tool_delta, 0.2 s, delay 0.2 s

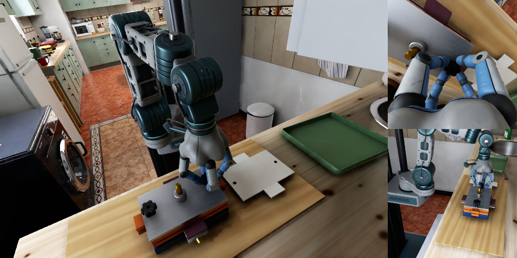R -8 380 316, 0 100 0, 98 0 22, 24, tips 0 -21 156, 25 0 157, 0 22 156, -25 0 157. Base. Camera 484, -7 58 82, 99 11 0

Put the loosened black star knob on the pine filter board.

R500500497501500395485t500521489i462500476m500469480r537500477 B500500500
